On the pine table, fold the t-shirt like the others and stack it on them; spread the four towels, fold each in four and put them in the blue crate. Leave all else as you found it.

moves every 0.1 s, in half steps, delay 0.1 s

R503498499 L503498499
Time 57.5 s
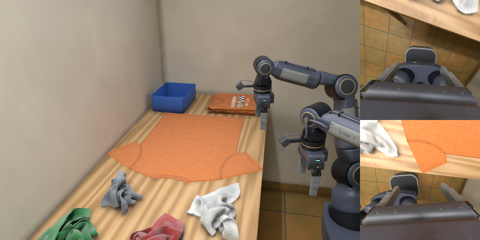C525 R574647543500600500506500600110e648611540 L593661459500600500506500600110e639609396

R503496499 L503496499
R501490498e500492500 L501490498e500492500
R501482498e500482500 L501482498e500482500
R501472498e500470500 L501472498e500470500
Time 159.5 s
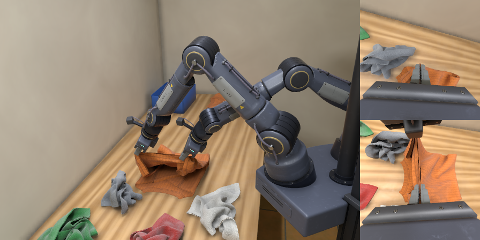C525 R493668520453581534526476593004e590582498 L447668533453582534526476594003e514559482

R509476508 L505476510
R505488503503500499500 L502488504
hold
hold
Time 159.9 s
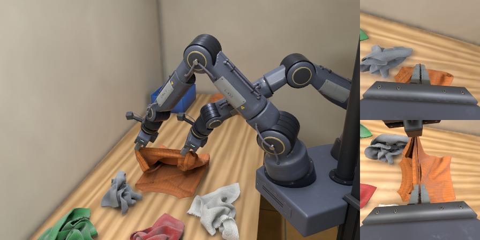C525 R494665521453581536526474593004e591581498 L447665534453581535526475593003e514559480

hold
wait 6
R503504495499500502500 L503504495
R503512492497500501500 L503512488
R500522488494500501500 L501522479
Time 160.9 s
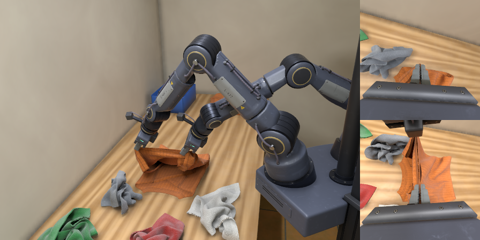C525 R494666520453581535526475593004e590581498 L447666534453581535526475593003e514559480

R500528486492500502500 L501530477
R498536484489500502500 L500536474
R498540484488500504500 L500538474
R500542486488500504500 L500542474
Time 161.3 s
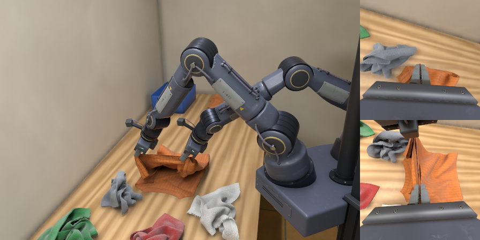C525 R493674517452583529527482595004e589584499 L446674528453581535526475593003e511562480

R501544487488500504500 L501544477
R500544488488500504500 L500544481
R499548490488500504500 L499546483
R501548491488500504500 L498546484
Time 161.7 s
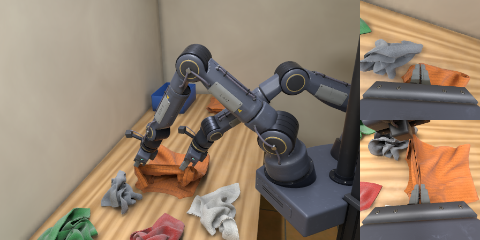C525 R492682515450583523527490596004e586589501 L446682525453581535526475593003e506568482

R500548493488500504500 L499546487
R502546494489500502500 L498546492
R502542497492500502500 L498546496
R506536499 L496542500
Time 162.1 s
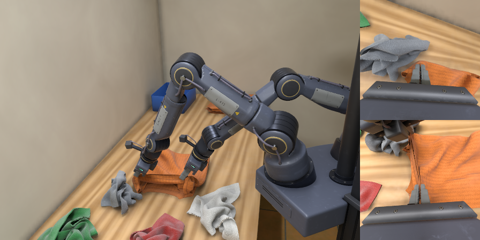C525 R492692514448584516527498596004e584595504 L445692522453581535526475593003e502575485

R506528499 L493534503
R506518499 L492524502
R504512500 L494516501
R504506500 L497506501
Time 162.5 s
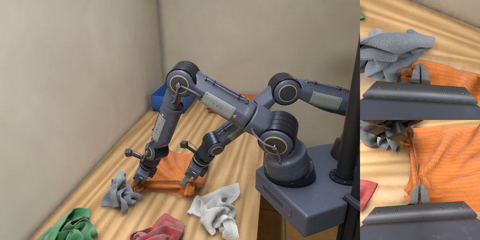C525 R492698514448584515527500596004e583598504 L443699523453581535526475593003e499580487

hold
hold
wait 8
R503496499 L503496499
R504486500 L502484501
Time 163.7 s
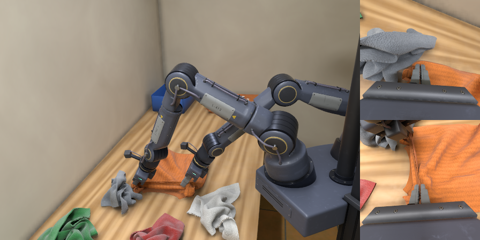C525 R492698514448584515527500596004e583598504 L443700523453581535526475593003e499580487

R504472500 L503470502499500502500
R504458500 L506454506496500502500
R505450503 L506444509494500501500
R506440506 L507436514492500502500
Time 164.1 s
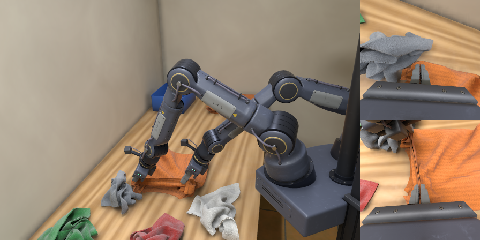C525 R493692515448584515527499596004e585593505 L443693524453581534526476594003e503574487

R506434509 L507430519492500502500
R509432513 L509428523492500502500
R508432517 L511428524491500503500
R509436520 L512432529491500503500
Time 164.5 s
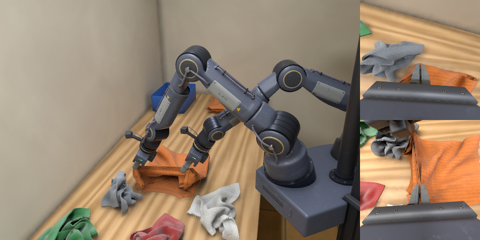C525 R493679517448584515527499596004e589584508 L445680528452583529527482595003e512564490

R510436525 L513434535491500503500
R512440529 L514436537491498503500
R515440536 L515436543491500503500e539476518
R515442540 L516440546492500502500
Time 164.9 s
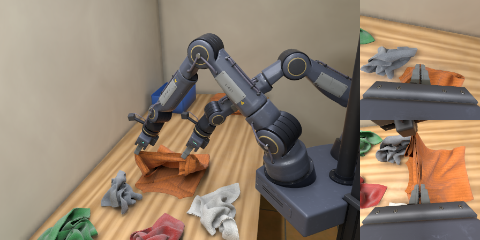C525 R495667523448584515527499596004e594576514 L447666535450584523527489596003e521557494

R515446543 L514446545493500503500
R517448547 L515448550493500503500
R520448551 L518450554491500503500
R517456544 L516458549491500503500
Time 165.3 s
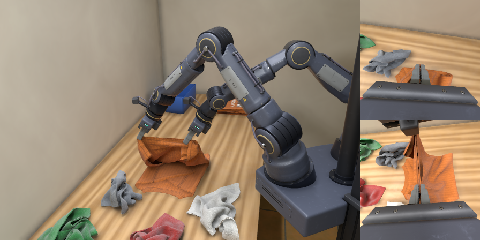C525 R498656532448584515527500596004e599570521 L450655546449584519527495596003e527555497

R514464537 L515466540493500503500
R512474529 L510476528
R510480521 L508482522497500501500
R507490512 L506490513499500502500
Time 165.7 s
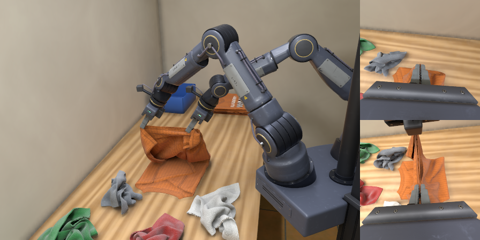C525 R500649540448584515527500596004e603568525 L452649553448584515527499596003e530554500

hold
hold
hold
hold
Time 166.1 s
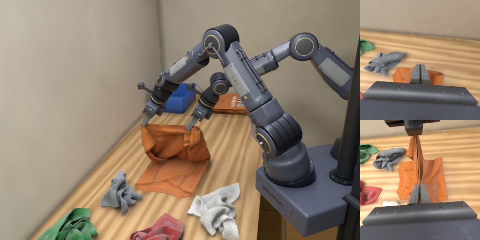C525 R500649541448584515527500596004e603568526 L453649555448584515527500596003e530554501

hold
B501499500
B505496500
B513490500
B522484500
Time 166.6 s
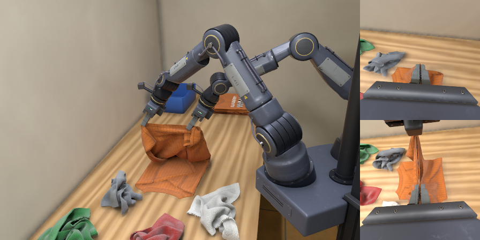C525 R501649543448584516527499596004e604568528 L453649557448584515527500596003e531554504

B531478500
B538472499
B543467499
B548464499
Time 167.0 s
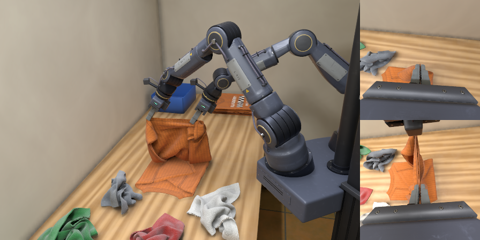C525 R507649565448584515528500596004e609568546 L460649578448584515527500596003e536554522

B553461499
B556459499
B558456499
B557458499
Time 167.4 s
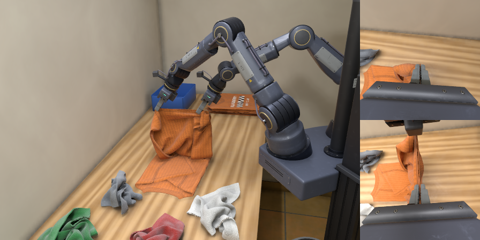C525 R514649589448584515528500596004e617568573 L467649603448584515528500596003e544554548

B558457499
B555460499
B550463499
B545466499
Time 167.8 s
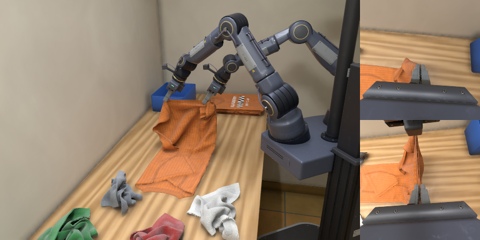C525 R522649616448584515528500596004e625568600 L475649630448584515528500596003e552554576

B538471499
B531477499
B524482499
B515489500
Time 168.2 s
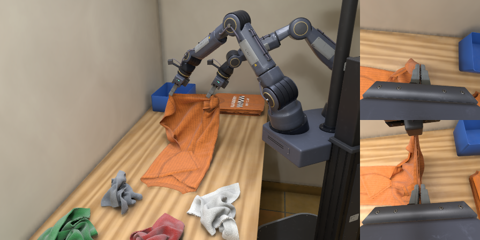C525 R528649633448584516528500596004e630568616 L480649647448584515528500596003e557554592

B508494500
hold
hold
hold
